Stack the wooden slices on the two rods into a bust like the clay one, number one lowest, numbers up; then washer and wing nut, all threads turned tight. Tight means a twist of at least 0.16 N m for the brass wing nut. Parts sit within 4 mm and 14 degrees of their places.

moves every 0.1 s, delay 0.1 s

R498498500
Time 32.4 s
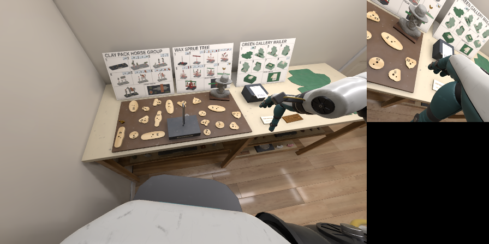C555 R583596326500600500510500600096t515488623i521606624m504606625r487607622l472604602e622577241 E506554

Rm500498500
Ri498500500m500481499r500489501l500498501
Ri496500500m500456485r500458494l502476507
Ri495500500m502444462r502436467l506446496
Ri496500500m502457456r503447447l507438468
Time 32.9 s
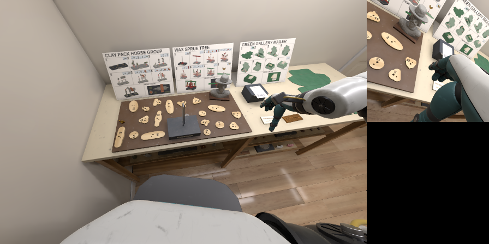C555 R583596326500600500510500600081t515488623i518606624m504563611r488565615l474579609e622577241 E506554

Rm502480467r502475452l504460454
Rl502486464
Rm500498493r500500493
Rm500500495r500500498l501500497
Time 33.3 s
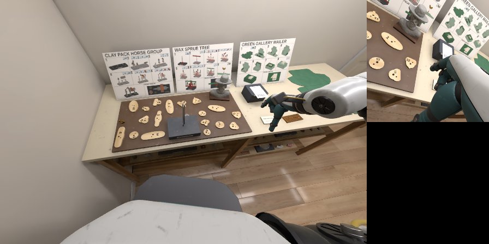C555 R583596326500600500510500600071t515488623i515605624m506543578r490540568l478538564e622577241 E506554

R499496501l501500498
R499489501r500500499l501500498e501489498
R498479500e500481498
R498472500l500500498e500475498
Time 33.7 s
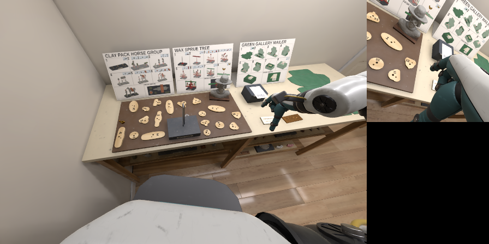C554 R583595326500600500510500600072t515488623i515605624m506544574r490540566l479538562e622577241 E506554

R498472500e499476499
R498476501e500478499
R498482501l500501499e500478496
R498491501e501483494
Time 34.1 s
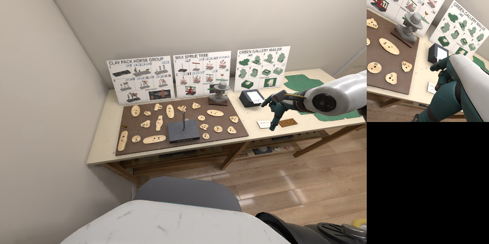C554 R584595327500600500510500600072t515488623i515605624m506544574r490540566l479538560e622579243 E506554

hold
R498500500
hold
hold
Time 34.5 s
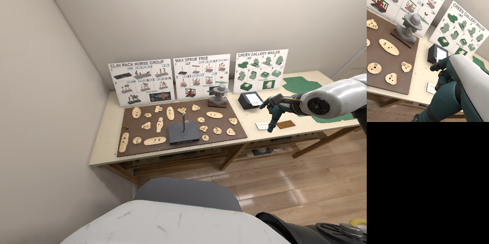C554 R584597327500600500510500600072t515488623i515605624m506544574r490540566l478539560e621579242 E506554

hold
hold
R497498500
R496499500500500501500
R495499499499500503500
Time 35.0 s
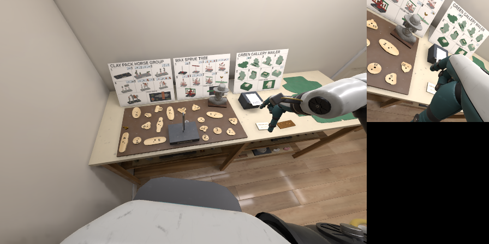C554 R583597327499600500510500600072t515488623i515605624m506544574r490540566l478539560e621579243 E506554

R494500498498500504500
R492500498498500505500
R490501497498501506500
R489500496498501507500
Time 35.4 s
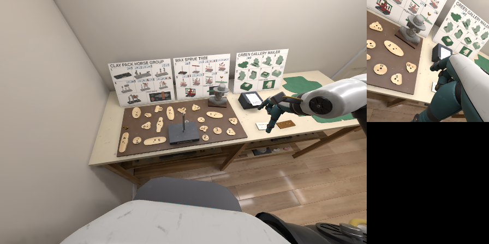C554 R581598326493600498510503599072t515488623i515605624m506544574r490540566l478539560e621579242 E506554

R488500496497501508500
R487500495496501510500
R485501494496501512500
R484500494495501512500
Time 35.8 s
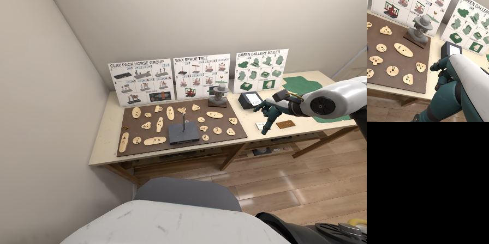C554 R575598324479598493511509599072t515488623i515605624m506544574r490540566l478539560e622579241 E506554

R483499493495502513500
R482497493494502515500
R482497492493503516500
R480495492493503517500
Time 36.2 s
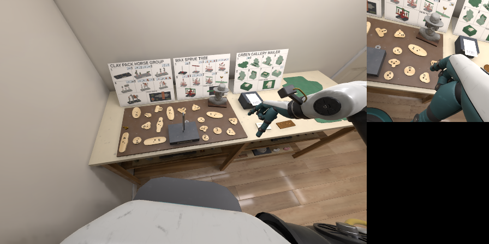C554 R568598320460590486511520597072t515488623i515605624m506544574r490540566l478539560e621580240 E506554

R480494492492504518500
R481492492491505519500
R482489493490505520500
R482487493489505521500
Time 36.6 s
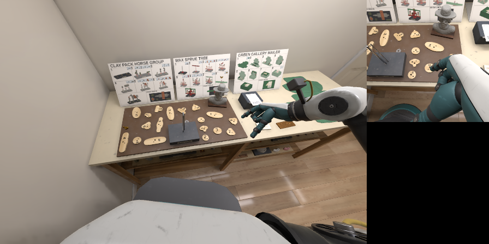C554 R561595317440578480510532594072t515488623i515605624m506544574r490540566l478539560e621580239 E506554

R483485494488506522500
R484484495487507523500
R486481497486508524500
R489479498485509525500
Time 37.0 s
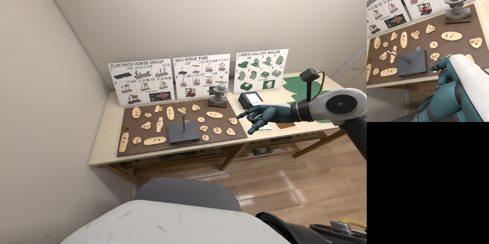C554 R553588314415548476505552585072t515488623i515605624m506544574r490540566l478539560e621581236 E506554

R492477500484509525500
R495477502483509526500
R498476505482510526500
R502475508480510527500
